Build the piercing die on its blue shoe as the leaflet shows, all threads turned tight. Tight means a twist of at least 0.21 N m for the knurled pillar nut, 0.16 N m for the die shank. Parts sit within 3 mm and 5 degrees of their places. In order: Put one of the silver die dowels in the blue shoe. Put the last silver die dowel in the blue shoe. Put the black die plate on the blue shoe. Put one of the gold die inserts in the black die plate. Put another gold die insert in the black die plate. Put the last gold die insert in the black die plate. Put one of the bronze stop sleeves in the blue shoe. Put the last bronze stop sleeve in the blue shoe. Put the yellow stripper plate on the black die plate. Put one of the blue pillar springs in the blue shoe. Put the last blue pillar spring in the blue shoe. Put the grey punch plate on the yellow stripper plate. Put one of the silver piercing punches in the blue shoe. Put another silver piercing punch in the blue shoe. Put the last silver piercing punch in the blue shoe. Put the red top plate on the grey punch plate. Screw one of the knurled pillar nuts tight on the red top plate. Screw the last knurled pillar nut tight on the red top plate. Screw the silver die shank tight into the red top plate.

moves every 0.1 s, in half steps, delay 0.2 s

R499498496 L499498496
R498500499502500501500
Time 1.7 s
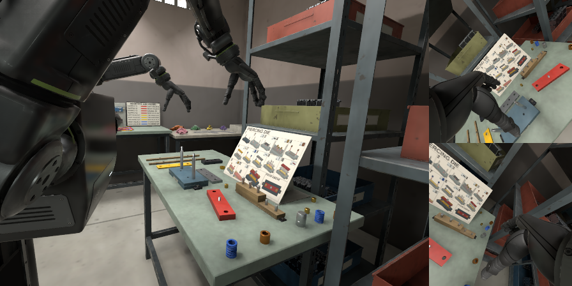C510 R520497399500600500596500527081t513490603i518589604m503590605r489590602l476588586e480449318 L461505467500600500404500473081t513510603i518411604m503410605r489410602l476412586e368483450

R490506502508504508500
R480514509520512522500e507502496
R467524518534522537500e512504491
R455530526547534556500e516506484
R443528535560546576500e523508478
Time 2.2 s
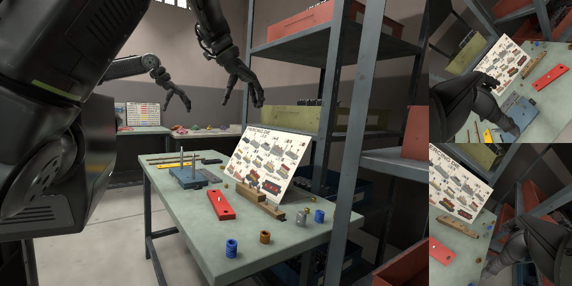C510 R518499400493600507597506523081t513490603i518589604m503590605r489590602l476588586e481449317 L462505467500600500404500473081t513510603i518411604m503410605r489410602l476412586e368483450

R438518542569562594500e530510472
R439504546574582614500e535514467
R452486547573600634500e538518464
R475472541571618653500e541522459
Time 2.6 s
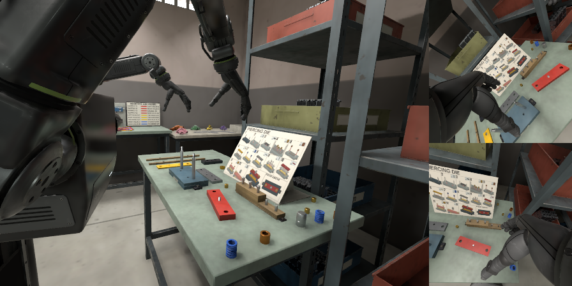C510 R507503409460579547590544504081t513490603i518589604m503590605r489590602l476588586e485451312 L462505467500600500404500473081t513510603i518411604m503410605r489410602l476412586e368483450

R509462529563632670500e542524454 L498498499
R546468511554642684500e544526452
R580486488547648695500e543530450
R602518464538652703500
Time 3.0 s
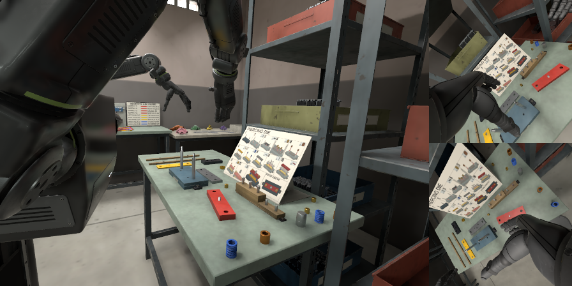C510 R504496418472510596517598494081t513490603i518589604m503590605r489590602l476588586e492454305 L461505467500600500404500473081t513510603i518411604m503410605r489410602l476412586e368483450

R611552439531654705500
R605586416524650702500
R584614399518646695500
R554630387513642682500
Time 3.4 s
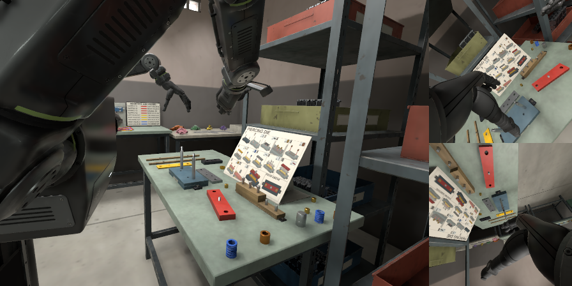C510 R524500411559508580429553547081t513490603i518589604m503590605r489590602l476588586e499460296 L461505467500600500404500473081t513510603i518411604m503410605r489410602l476412586e368483450

R523634385506636665500
R495628388499626646500
R474614397497612627500
R463596410493594605500
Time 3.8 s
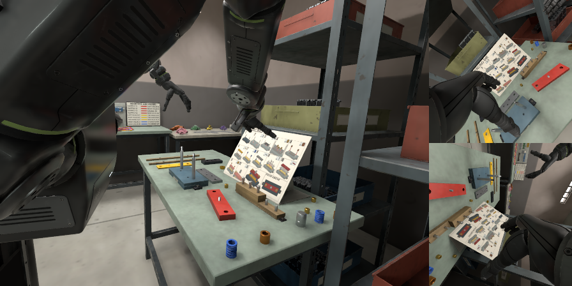C510 R534524391559576527476486596081t513490603i518589604m503590605r489590602l476588586e503465289 L461505467500600500404500473081t513510603i518411604m503410605r489410602l476412586e368483450

R461574427489576581500
R466550447490556558500
R475530467493536537500
hold
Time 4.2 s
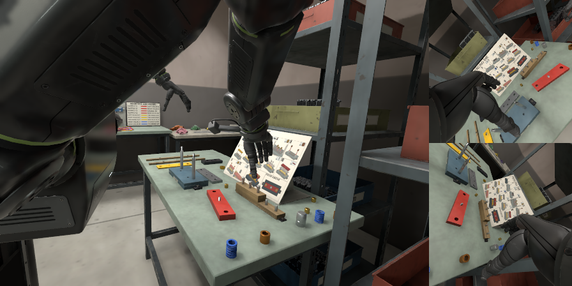C510 R527541376512599503537493592081t513490603i518589604m503590605r489590602l476588586e505469284 L461505467500600500404500473081t513510603i518411604m503410605r489410602l476412586e368483450

hold
hold
hold
hold
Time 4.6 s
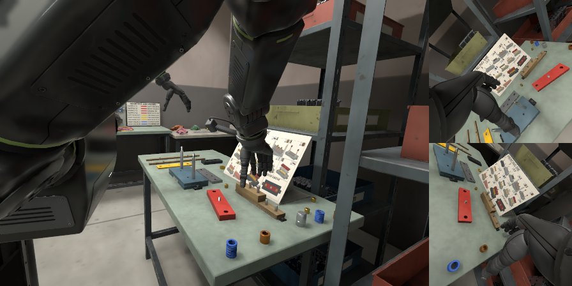C510 R524543373500600500548500588081t513490603i518589604m503590605r489590602l476588586e505469284 L461505467500600500404500473081t513510603i518411604m503410605r489410602l476412586e368483450

hold
R497498497
R497496495
hold
R499498496
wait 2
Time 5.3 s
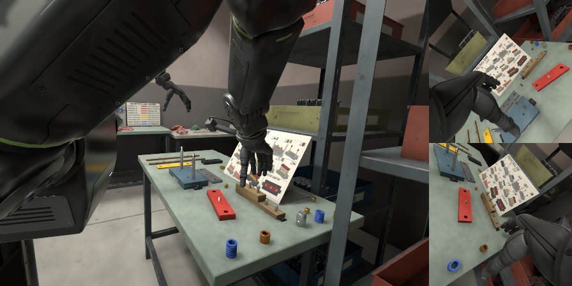C510 R524543373500600500548500588081t513490603i518589604m503590605r489590602l476588586e505469283 L461505467500600500404500473081t513510603i518411604m503410605r489410602l476412586e368483450

L501500498
L512504499500502500500
L533512502498504499500e529512534
L559524506493508498500e552526559
L586540507488510495500e576546580
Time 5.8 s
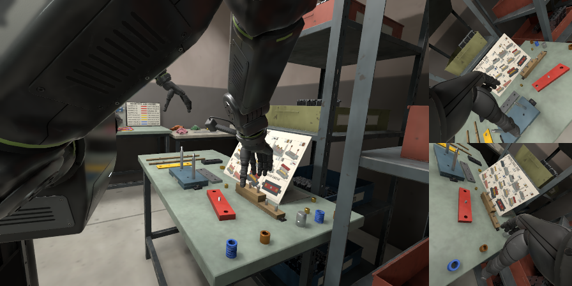C510 R524543373500600500548500588081t513490603i518589604m503590605r489590602l476588586e505469284 L464506467500600499403500474081t513510603i518411604m503410605r489410602l476412586e370483452

L609556506484508494500e595566592
L622572501479508491500e610590592
L629586495475504490500e618610584
Re503506497 L627598487470500489500e618626567
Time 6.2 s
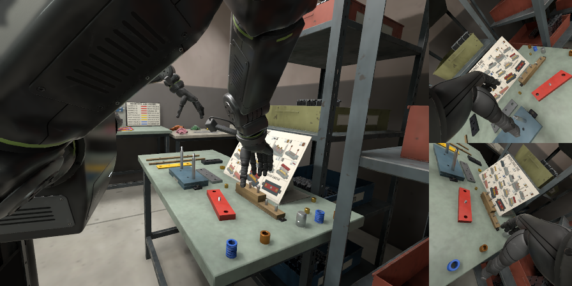C510 R524543373500600500548500588081t513490603i518589604m503590605r489590602l476588586e505469284 L481515468502599490402500479081t513510603i518411604m503410605r489410602l476412586e385493467

L617604481466496488500e609632547
L602604479465492490500e593634526
L583594477467490492500e575622510
L561580479474490496500e558600500
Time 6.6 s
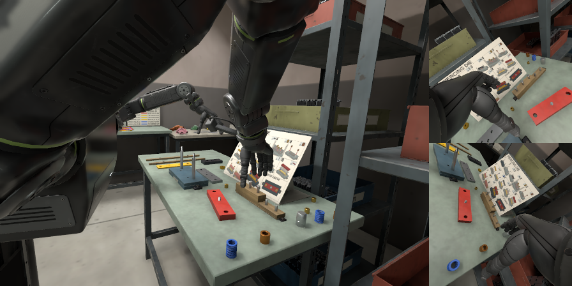C510 R524543373500600500548500588081t513490603i518589604m503590605r489590602l476588586e505469283 L501532465508595471402501478081t513510603i518411604m503410605r489410602l476412586e404515476

L539556482483492496500e536572495
L520530489
L507510494496498499500
hold
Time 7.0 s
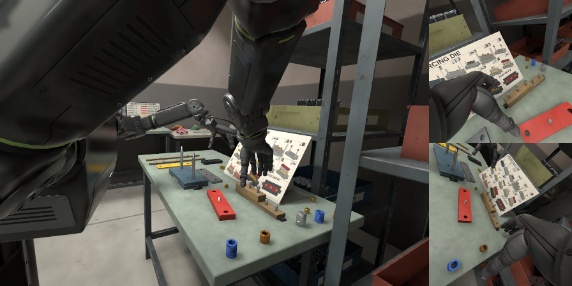C510 R524543373500600500548500588081t513490603i518589604m503590605r489590602l476588586e505469283 L510543462511591460404500474081t513510603i518411604m503410605r489410602l476412586e411529476

hold
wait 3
L497498495
hold
hold
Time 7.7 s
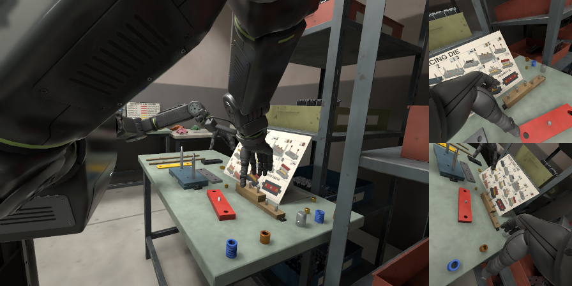C510 R524543373500600500548500588081t513490603i518589604m503590605r489590602l476588586e505469283 L510543462511591459404500473081t513510603i518411604m503410605r489410602l476412586e412529476

L497496497
hold
hold
hold
R501492479
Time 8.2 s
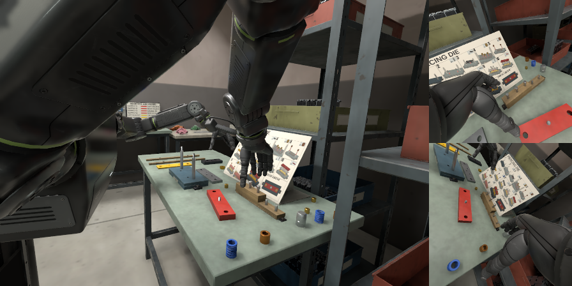C510 R524543373500600500548500588081t513490603i518589604m503590605r489590602l476588586e505469283 L510543462511591459404500473081t513510603i518411604m503410605r489410602l476412586e412529476

R504484458
R509474430e492530418
R513468410e484538397
R515464395
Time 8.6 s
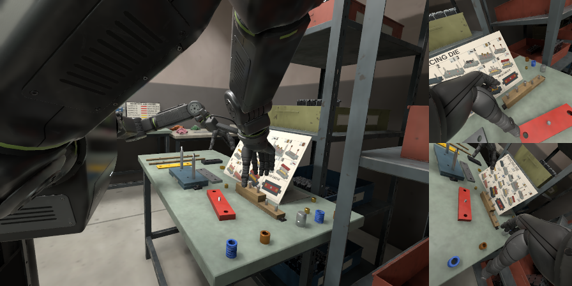C510 R525541367500600500548500588081t513490603i518589604m503590605r489590602l476588586e504471276 L510543462511590459404500473081t513510603i518411604m503410605r489410602l476412586e412529476

R516460391
R516460389
R516458389
R516460389
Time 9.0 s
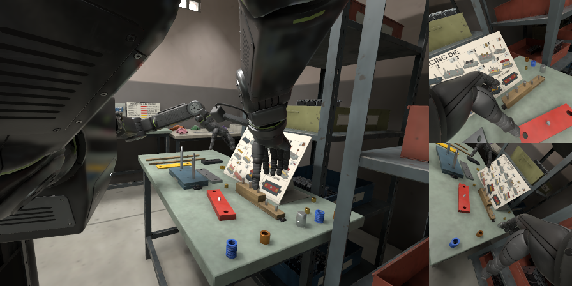C510 R528535349500600501548499588081t513490603i518589604m503590605r489590602l476588586e498478257 L510543462511590459404500473081t513510603i518411604m503410605r489410602l476412586e412529476

R515460387
R517460386
R516458389
R514462398
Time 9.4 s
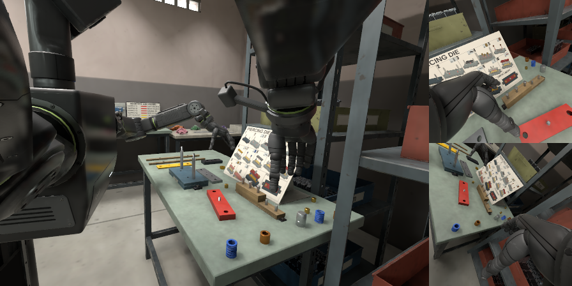C510 R531528331500600501548499588081t513490603i518589604m503590605r489590602l476588586e489489241 L510543462511590459404500473081t513510603i518411604m503410605r489410602l476412586e412529476

R513468410
R509474430
R508480449
R505488470
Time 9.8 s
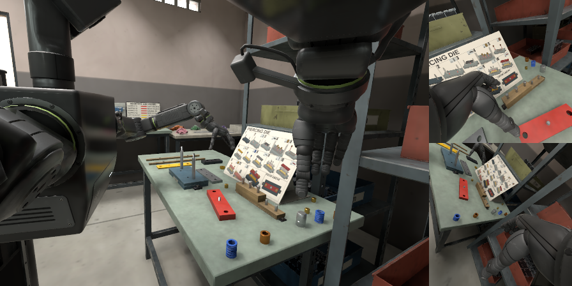C510 R533522315500600501548499588081t513490603i518589604m503590605r489590602l476588586e482497234 L510543461511591459404500473081t513510603i518411604m503410605r489410602l476412586e412529476

R500494485
R499498494
hold
hold
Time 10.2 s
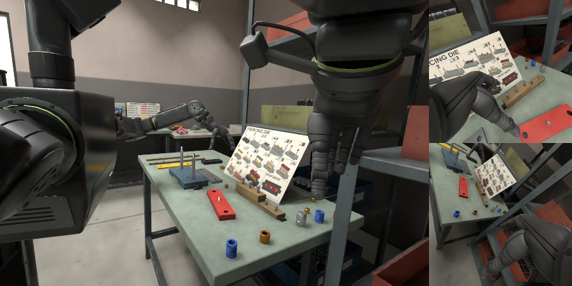C510 R534521311500600500548500588081t513490603i518589604m503590605r489590602l476588586e481499233 L510543462511591459404500473081t513510603i518411604m503410605r489410602l476412586e412529476

R498494499 L498496499
R498482499e500480502 L498482499e500484500
R498464500e500462502 L498464499e500466500
R498446500e502448501 L498446499e502454500
R498434499e503442503 L498436499e506448500
R498440499e502444501 L498440499e504450501
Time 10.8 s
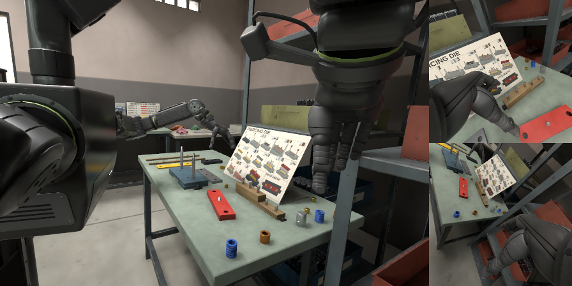C510 R534517311500600500548500588081t513490603i518589604m503590605r489590602l476588586e481494233 L510539461511591459404500473081t513510603i518411604m503410605r489410602l476412586e412525476

R498444499e502446501 L498444500e504450499
R498448499e502446501 L498446500e502448500
R498452499e500446500 L498452500e498446500
R498466499e500458498 L498466499e496454499
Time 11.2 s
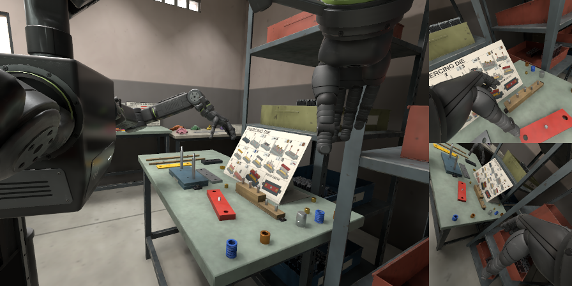C510 R533507311500600500548500588081t513490603i518589604m503590605r489590602l476588586e481484233 L510529462511591459404500473081t513510603i518411604m503410605r489410602l476412586e412516476

Le496476499
hold
hold
hold
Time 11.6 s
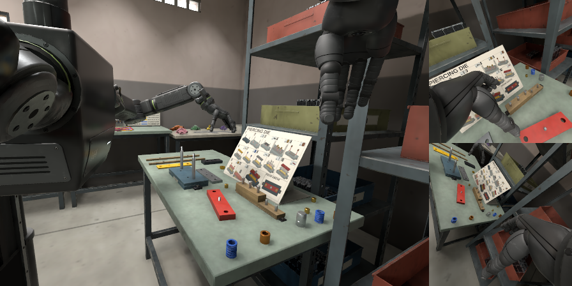C510 R533501311500600500548500588081t513490603i518589604m503590605r489590602l476588586e481479233 L510524462511591459404500473081t513510603i518411604m503410605r489410602l476412586e411510476

hold
R498498499 Lr500501500
Li501500500m501500500r500517501l501507503
Li502500500r501544490l503531505
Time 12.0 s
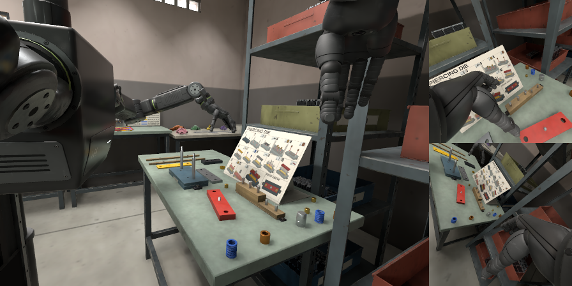C510 R533501311500600500548500588081t513490603i518589604m503590605r489590602l476588586e481479233 L510524462511591459404500473081t513510603i518411604m503410605r489410602l476412586e412510476

Lm502500500r502554465l506551489
Lr502539456l505547465
Ll504525460
Ll501506475
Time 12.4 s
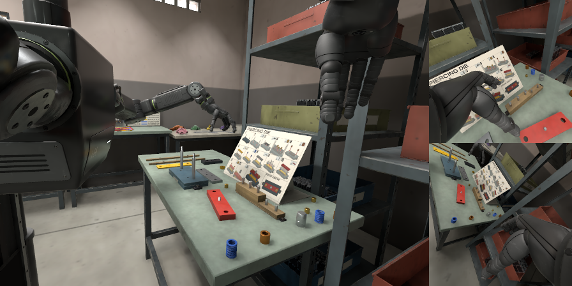C510 R534501311500600500548500588081t513490603i518589604m503590605r489590602l476588586e481479233 L510524462511591459404500473081t513510603i520411604m505410605r491465573l481462578e412510476

Ll500499491
L500500498t500498501i500505501m500503500r500499496l500500497
L510514489504502501500t500492501i500511501m500508500
L525530477509504502500t500489501i500514501m500512500
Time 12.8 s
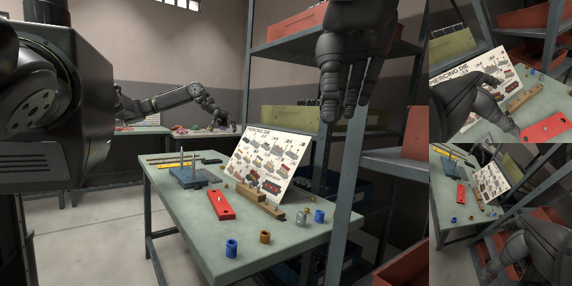C510 R534501311500600500548500588081t513490603i518589604m503590605r489590602l476588586e481479233 L510524462511591459404500473081t513510603i520412605m505411605r492467558l482467551e412510476

L546552460513508503500t500488501i500512500m500512500r500500499
L562568450517512504500t500488500i500511500m500512500e571546488
L572580441522514505500t500488500i500511500m500512500e580548482
L573586438524514504500t500488500i500512500m500512500
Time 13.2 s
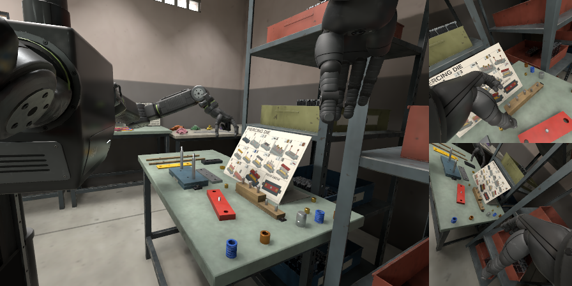C510 R533501311500600500548500588081t513490603i518589604m503590605r489590602l476588586e481479233 L517532456508593465403500477058t513497605i520428605m505425605r492466556l482467550e420517474

L575588436523514502500t500488500i500512500m500512500
L575590436523512502500t500489500i500505500m500512500
L577590436525512502500t500490500i500506500m500505500
L577590436525514502500t500497500m500505500
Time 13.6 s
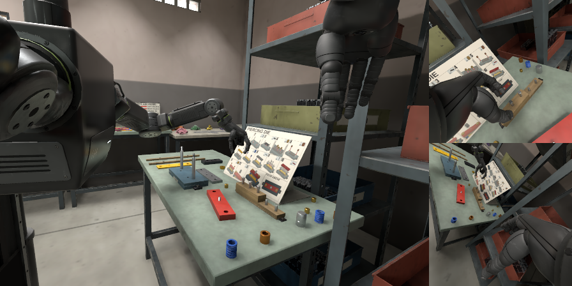C510 R534501311500600500548500588081t513490603i518589604m503590605r489590602l476588586e481479233 L530547446503597477401499485030t513483605i520441606m505439605r492466555l482467550e434525469

L577590436525514500500t500499500i500501500m500501500
L575588436523514500500t500493498i500505499m500506499r500500499l500500499
L566582442523512500500t500498500i500501500m500501500r499500500l500499500
L556572451518510500500t500493498i500504499m500503499r500500499
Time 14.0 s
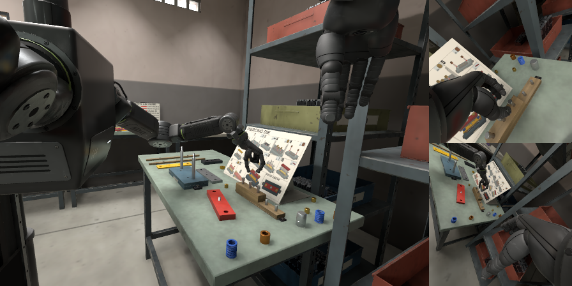C510 R534501311500600500548500588081t513490603i518589604m503590605r489590602l476588586e481479233 L543563436500600491400499494022t513478605i520444605m505444605r492466555l482467550e448533460

L537562468514506499500t500502500i500499500m500499500r500500501
L518552483508504498500t500502500m500499500
L504534493l500501500
L500516498
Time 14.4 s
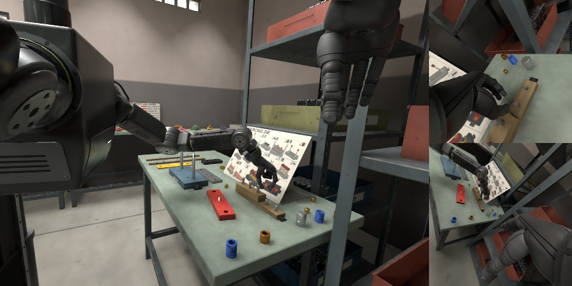C510 R534502311500600500548500588081t513490603i518589604m503590605r489590602l476588586e481479233 L551574429500600500400500498018t513476604i520446605m505445605r492466556l482467550e456537452

L498504500i500499500
hold
hold
hold
hold
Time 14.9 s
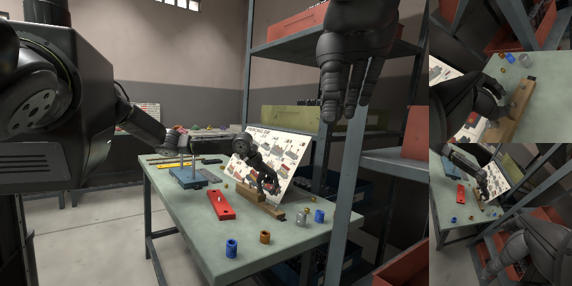C510 R534501311500600500548500588081t513490603i518589604m503590605r489590602l476588586e481479233 L551576429500600500400500499020t513477604i520444605m505445605r492466556l482468550e456538451

L497498503
hold
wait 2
L498512500
L500524500498500500500
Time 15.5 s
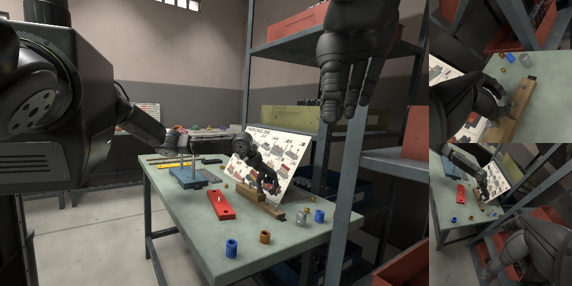C510 R534501311500600500548500588081t513490603i518589604m503590605r489590602l476588586e481479233 L551576429500600500400500499020t513477604i520444605m505445605r492466556l482468550e456538452

L500534498
L500534498
L498532500
L498526500
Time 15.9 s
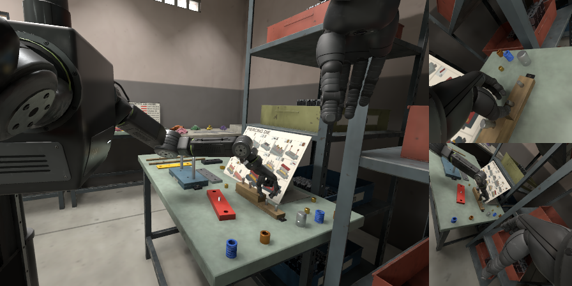C510 R534501311500600500548500588081t513490603i518589604m503590605r489590602l476588586e481479233 L551581429500600500400500499020t513477604i520444605m505445605r492466556l482468550e456540450

L496516501
hold
hold
hold
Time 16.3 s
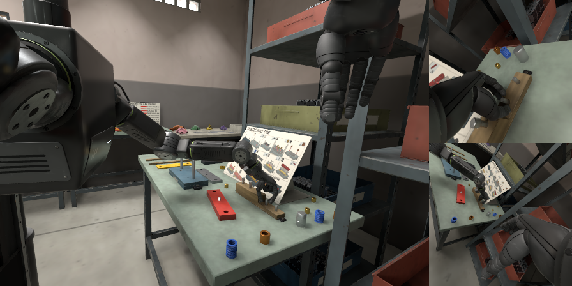C510 R534501311500600500548500588081t513490603i518589604m503590605r489590602l476588586e481479233 L551585429500600500400500499020t513477604i520444605m505445605r492466556l482468550e455541450

Lt500498500i500502500m500502500
Lt500496500i500504500m500504500
Lm500504500
Lt500497500i500504500m500505500
Lt500497500i500504500m500505500
Lt500497500i500504500m500505500
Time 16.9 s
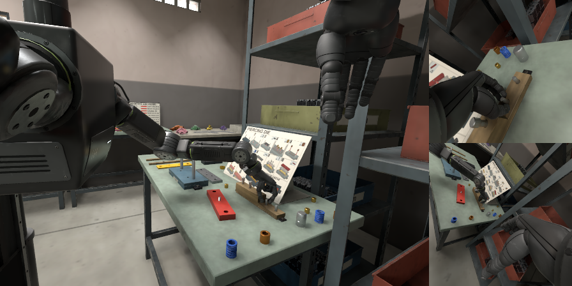C510 R534501311500600500548500588081t513490603i518589604m503590605r489590602l476588586e481479233 L551585429500600500400500499013t513474604i520448605m505449605r492466556l482468550e455541450

Lt500497500i500504500m500505500
Lt500497500i500505500m500505500
Lt500497500i500505500m500505500
Lt500499499i500501499m500501499r500500499
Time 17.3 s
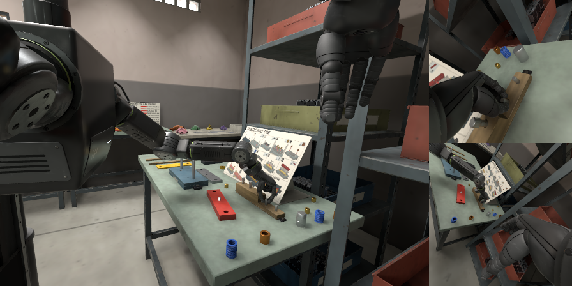C510 R534501311500600500548500588081t513490603i518589604m503590605r489590602l476588586e481479233 L551585429500600500400500499005t513471604i520452606m505454605r492466556l482468550e455541450

Lt500494498i499502498m500502498r500500498l501499499
L498500500t501489496i499503498m499503497r500500497l501500498
L498496500t501490497
L498482500i499505498r500500497l501500498
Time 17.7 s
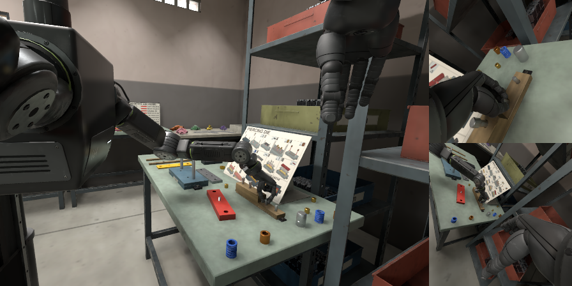C510 R534501311500600500548500588081t513490603i518589604m503590605r489590602l476588586e481479233 L551585429500600500400500499003t513470604i520453605m505455605r492466554l482467549e455541450

L498464500t501493498m500503499l501500498
L498436500t500495499m500501500r500500498
L497412503t500497499r500500498l500500498e509466520
L485394514500496500500i499505499r500500498l500500498
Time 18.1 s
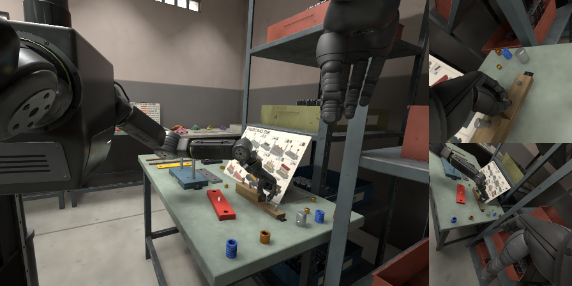C510 R534501311500600500548500588081t513490603i518589604m503590605r489590602l476588586e481479233 L551580429500600500400500499001t513468604i520453605m505457604r492466552l483467547e456539451

L471392532500494500500t500495499r500500498
L447416559500490500500t501494498r500499498l500499499
L427448580500488500500t501492498i498506498l500499499
L415480596500486500500t501492497l500499499
